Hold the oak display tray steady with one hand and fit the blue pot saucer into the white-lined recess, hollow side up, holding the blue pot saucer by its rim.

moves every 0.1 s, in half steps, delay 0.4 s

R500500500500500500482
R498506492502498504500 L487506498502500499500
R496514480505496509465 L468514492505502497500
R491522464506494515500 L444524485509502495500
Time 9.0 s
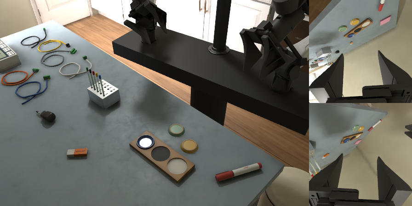C541 R492622475522546414577438486075 L558622412428556459529471409075

R489522451506492519482 L426532477511502494500
R484526438507492526500 L406536470512502493500
R480530427509490529486 L390540467515504494500
R479536420512488530500 L381544467515504494500
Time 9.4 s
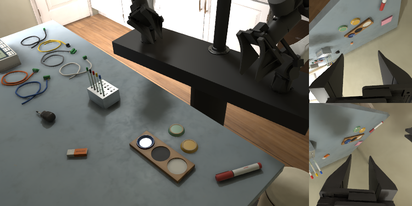C541 R492625472521550416580442486038 L553624410428558461528473408075

R478544414514488529500 L376544466515504494500
R481544417512488530500 L375550468514504492500
R482542421512490530500 L376550470514504492500
R485540431511490528500 L384548473516504491500
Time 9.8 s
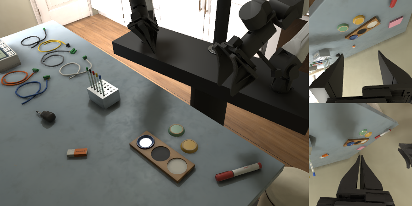C541 R489630461518558420589456488002 L536630405430563467526479406075

R484540438509490525500 L394546474516502491500
R488538445508490523500 L408546478514502492500
R489536451509492520500 L418546479512502493500
R492532456508492518500 L429544482513504495500
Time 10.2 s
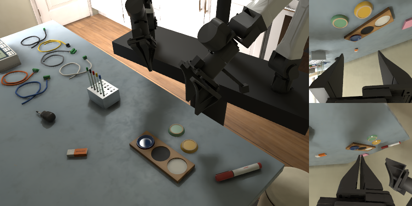C541 R485639444510568428597478493002 L508640397433570476523488403075

R491528464507494517500 L444538485511504496500
R493524472504496516500 L458532494509502495500
R495520478502496512500 L467528493509500495500
R497514486502496508500 L480520493
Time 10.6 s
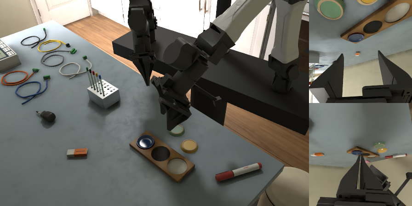C541 R483647434505574433600491498002 L492648392435574482521495402075

L489510501504502498500
hold
hold
R501500493 L496506497502500499497
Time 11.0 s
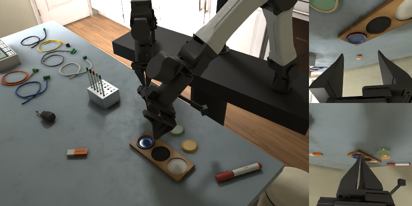C541 R482651431501576435600499500002 L485652391436576487520499402075

R500506479 L485518502
R499514466498498501500 L475532505503500501500
R499518457496498502500 L474544503
R501520456 L477548504503500501495
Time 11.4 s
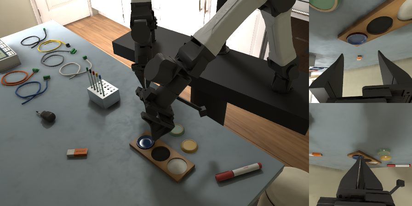C541 R482651430501576435600499501002 L484653391437576487519500402072

R498516460496498502500 L483542502504500503500
R501514470 L488532500
R498508480
L496510502
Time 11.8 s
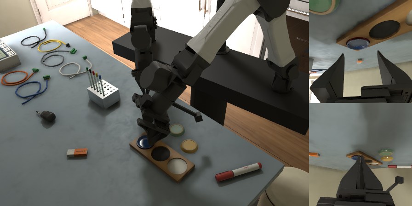C541 R481655424501575434600500501002 L480661391437577489519501402067

hold
hold
L500506504502500499497
hold
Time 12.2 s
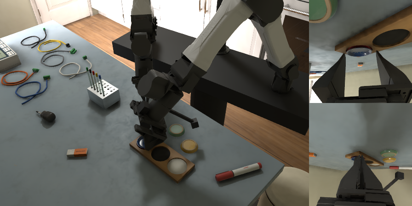C541 R481657420501575434600500502002 L479664391436576489520502402067

L501508502502500499497
hold
L498506505500502500497
hold
L501506502502500499497
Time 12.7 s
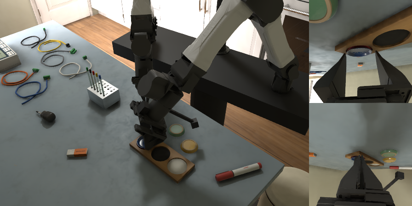C541 R481657420501575434600500502002 L479664391436576489520502402061

hold
L501506506502502499497
L500504504
hold
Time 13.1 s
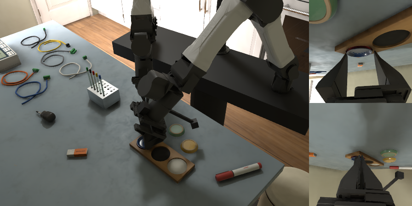C541 R481657420501575434600500502002 L479664391436576489520502402058

hold
R500500488 L502498504502498499500
R501502477 L501484502502496499500
R499504464 L510466492500492500500
R499506453499500498500 L520446478500488500500
